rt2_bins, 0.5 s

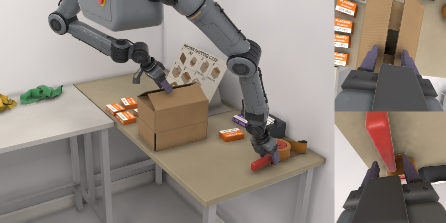R 543 -205 39, 51 8 -86, -16 99 0, 60. L 302 212 250, 56 -2 -83, -5 -100 0, 60. Base. Camera -678 -1369 972, 48 77 -41, 85 -53 1

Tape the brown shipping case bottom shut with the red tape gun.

0 134 129 118 128 128 128 201 128 128 103 128 128 127 118 128 128 128
